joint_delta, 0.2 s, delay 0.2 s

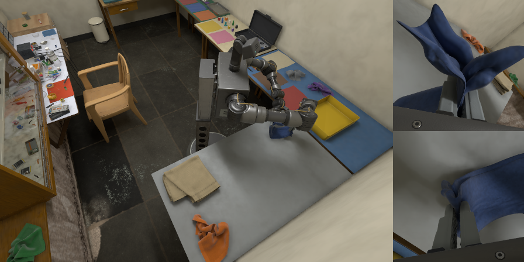R joints 90 9 -110 79 -70 4 70, 561 -95 844, 1 1 -100, -100 -1 -1, 6. L joints 64 21 -102 93 -8 30 -95, 398 -103 899, -34 -93 -14, -83 22 51, 5. Torso joints 730. Base. Camera -115 -977 2038, -3 56 -83, 100 7 1

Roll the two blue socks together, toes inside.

R504525510535490494555498 L477504534499471494645500 T503 B500500500
